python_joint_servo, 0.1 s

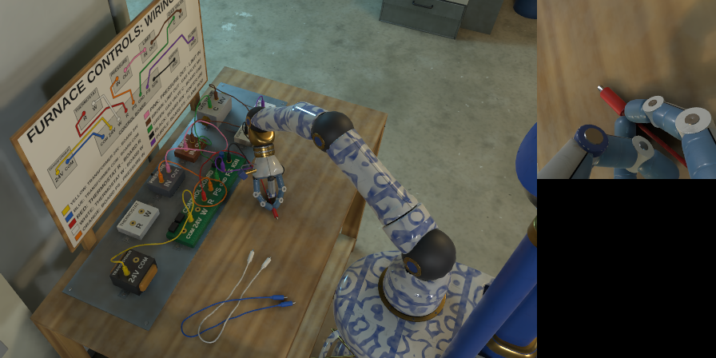R joints 27 63 0 65 16 90 19, 487 -145 853, -40 51 -76, 46 -61 -65, 13, tips 0 28 103, 8 3 144, -7 3 142. Torso joints 537. Base. Camera 138 685 2071, 26 -58 -77, -91 -41 1
arm.servo_j([0.471, 1.105, -0.008, 1.133, 0.275, 1.563, 0.338])
arm.gripper.move(0.013)
arm.move_thumb(0.000, 0.028, 0.103)
arm.move_index(0.008, 0.003, 0.144)
arm.move_middle(-0.007, 0.003, 0.142)
torso.move(0.537)
base.move(0.000, 0.000, 0.000)

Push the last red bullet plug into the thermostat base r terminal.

arm.gripper.move(0.000)
arm.move_thumb(0.000, 0.028, 0.102)
arm.move_index(-0.001, 0.003, 0.139)
arm.move_middle(0.004, 0.002, 0.137)
